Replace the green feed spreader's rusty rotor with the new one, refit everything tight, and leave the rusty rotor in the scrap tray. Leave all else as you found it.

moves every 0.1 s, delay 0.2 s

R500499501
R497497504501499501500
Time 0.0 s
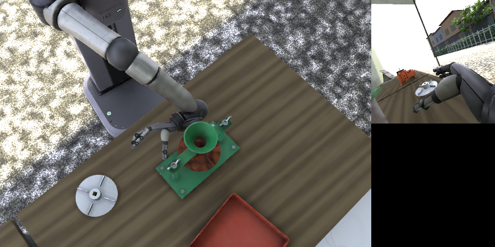C568 R473760332467519408407476529080t513490603i518589604m503590605r489590602e455717391

R493494510502498502500
R490487517503496503500
R487478523505495505500
R487471527506494506500
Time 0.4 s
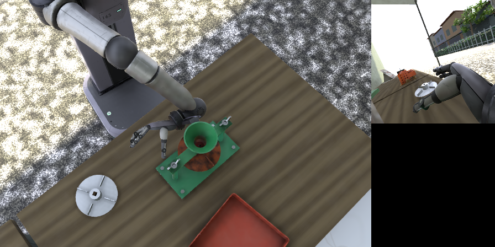C568 R472759334468520407407474527080t513490603i518589604m503590605r489590602e455714390

R489467527506494506500
R491469524505495505500
R494474519504496504500
R496483512503497503500
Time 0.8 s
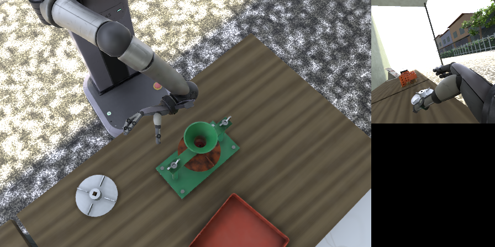C568 R468750342474524407407467518080t513490603i518589604m503590605r489590602e453698390

R498491506
hold
hold
hold
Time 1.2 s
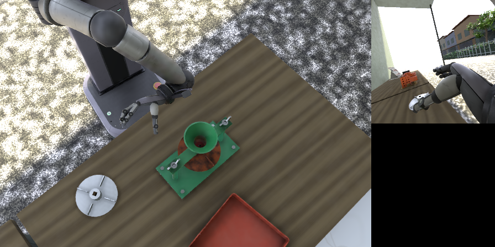C568 R466745346476526407408463513080t513490603i518589604m503590605r489590602e451690392

hold
hold
R500499502
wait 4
R500499500502500501500
R502499498506498502500
R505499496512496504500
R509498494519492506500
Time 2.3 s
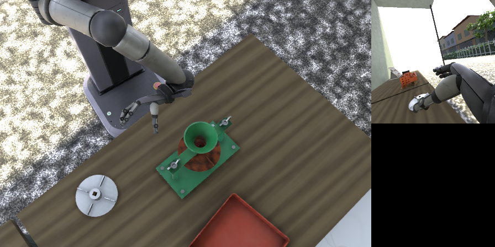C568 R467745346476527407408463513080t513490603i518589604m503590605r489590602e451689392

R514496493525489508500
R518494492529485511500e484482494
R522491493531480514500e480480493
R526487496532475516500e478478494
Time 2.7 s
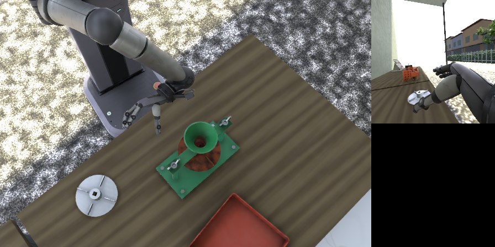C568 R469745344480543412410456498080t513490603i518589604m503590605r489590602e448686391

R529482499531471518500e476476496
R531477502528468520500e475476497
R530473504524466521500e474477497
R529470507519465521500e475479498
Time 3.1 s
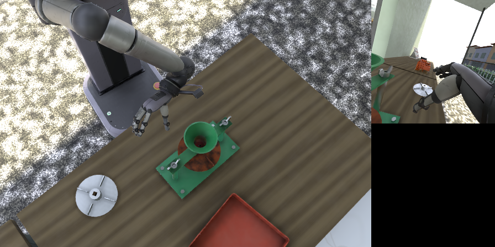C568 R477743343490567427422449464080t513490603i518589604m503590605r489590602e441679390

R526469508514466520500e476481499
R522469509509469518500e479484500
R518473509505474515500e482487500
R513478508502480512500e486491501
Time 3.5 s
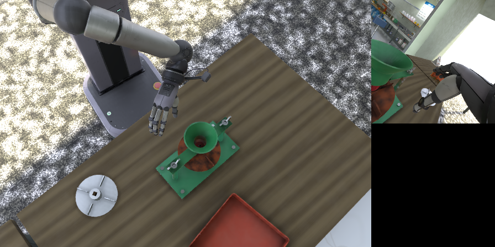C568 R488733345497585447462450422080t513490603i518589604m503590605r489590602e433671389

R508485505501487508500e491495500
R504492503
hold
hold
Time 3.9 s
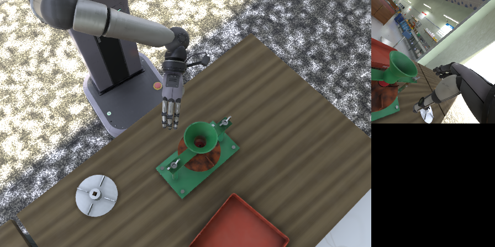C568 R494725348497587450492450414080t513490603i518589604m503590605r489590602e428668389

hold
B501500504
B505500516
B511500534
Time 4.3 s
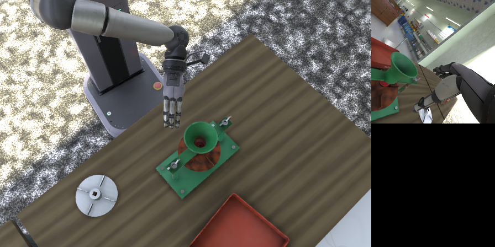C568 R494725348497587450494450413080t513490603i518589604m503590605r489590602e427667389

B516500550
B519500558
B520499559
B518499553
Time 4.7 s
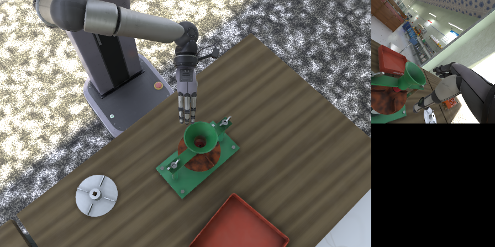C568 R507725352501587450502450413080t513490603i518589604m503590605r489590602e437667386

B513500541
B507500523
hold
hold
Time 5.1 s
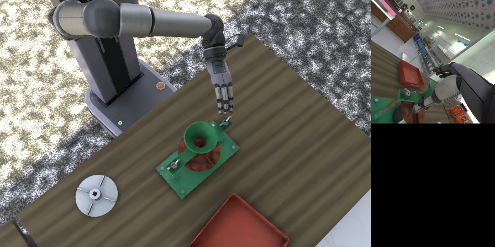C568 R529725359509587451516450415080t513490603i518589604m503590605r489590602e454667383

hold
hold
hold
hold
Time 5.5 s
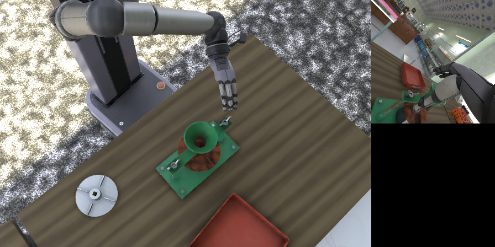C568 R530725361510587451517450415080t513490603i518589604m503590605r489590602e455667383

hold
hold
Ri499500500m500494500r500499500
Ri497500500m500472495r500483501
Ri496500500m501453477r501456489
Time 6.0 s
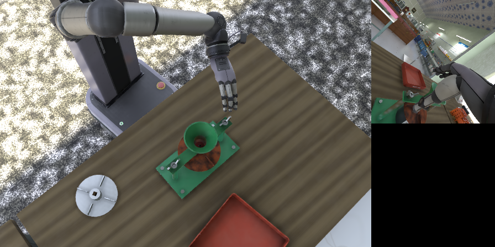C568 R530725361510587451517450415080t513490603i518589604m503589605r489590602e455667383

Ri496500500m502457464r502448464
Rm502477467r502465456
Rr501488469
Rm500498493r501498488
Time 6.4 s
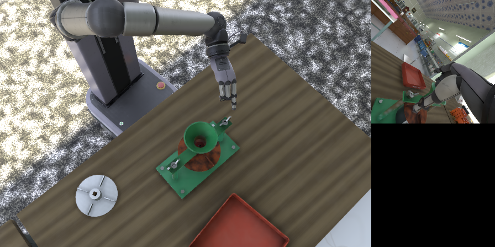C568 R530725361510587451517450415062t513490603i513588604m505540577r491538579e455667383

Rm500500495r500500495
R500501500t500504501i500496501r500500496
R501507499503500501500t500512501i500488501m500500498
R502515497506500501500t500512501i500488501
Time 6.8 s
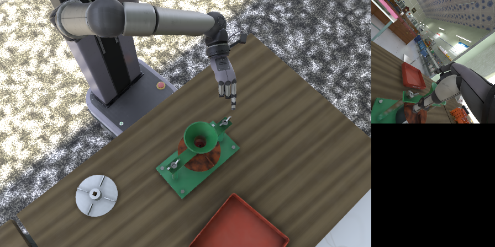C568 R530725361510587451517450415060t513490603i513587604m505537564r492533557e455667383

R504527494511500502500t500512500i500491499
R505536492514500502500t500511500i500493499
R505540492513500502500t500511500i500491500m500500499r500501499
R504538494510500502500t500503500i500498500m501500500r500501500
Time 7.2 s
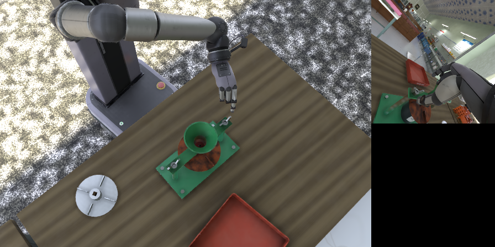C568 R531731359508591458518458411038t513504605i513573605m505537563r492533555e456670381

R503532497506500501500t501510499i501489499m500500499
R501525499t500499500i500501500m500500501r500500501
R500515501
hold
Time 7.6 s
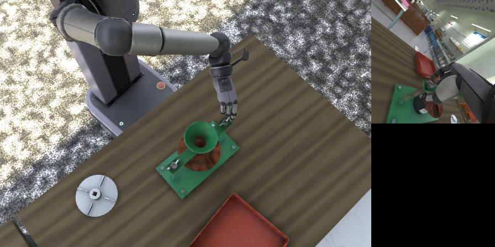C568 R532744357506595469518468407023t513514604i513564605m505537562r492534555e459676377

hold
R500500501m500500499
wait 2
R497500509
R494500517500500501500
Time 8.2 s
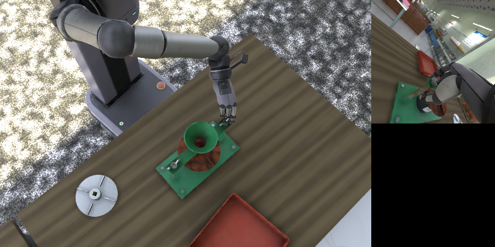C568 R533747357506595470518469407030t513510605i513568606m505537562r492534556e460678376

R490500518
R488499514
R485499509i500496500
R482498505i500495500
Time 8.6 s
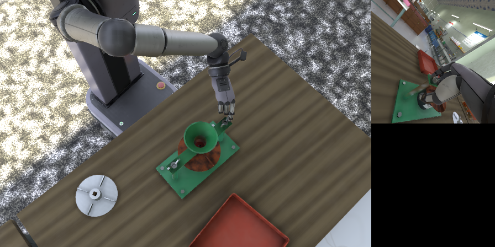C568 R531747361506595469518469407031t513510605i513572605m505537562r492534556e460677377

R479498497500500500500i499494500
R478498489i499494500
R484499478
R495499471i499500499
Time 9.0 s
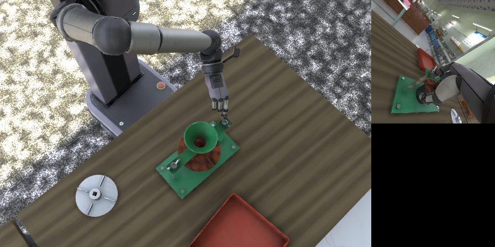C568 R526747363506595470519469407030t513510605i514569606m505537562r492534556e456675376

R511500472
R523500480i499504500
R530500495i499505500
R531500510i499505500
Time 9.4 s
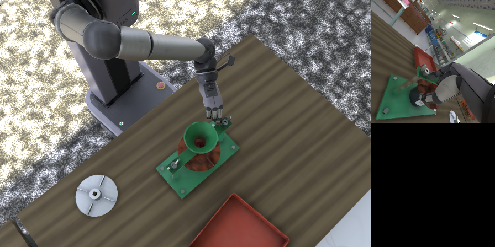C568 R523747354506595470519469407027t513510605i513563605m505537562r492534556e453675373

R522499523i500505500
R510499531i501504500
R494499531
R480499526i502498501
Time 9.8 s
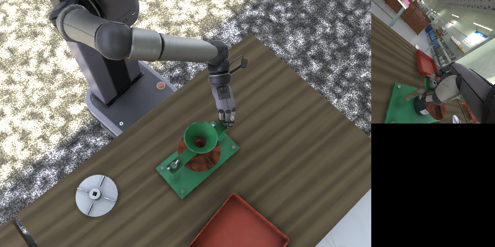C568 R532747355505595470518469407030t513510605i511569605m505537562r492534556e459678376

R471498513
R468498499i501493501
R473498484i500491500
R483499474i499494500
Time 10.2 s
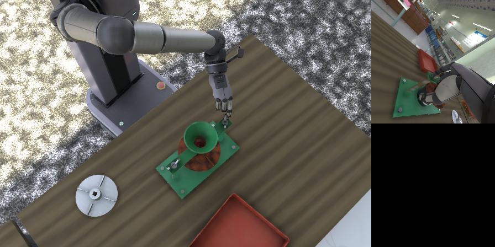C568 R528747363506595470519469407034t513510605i513576605m505537562r492534556e458675377

R499500470i498498500
R514500474
R526500485i499503500
R532500499i499504500
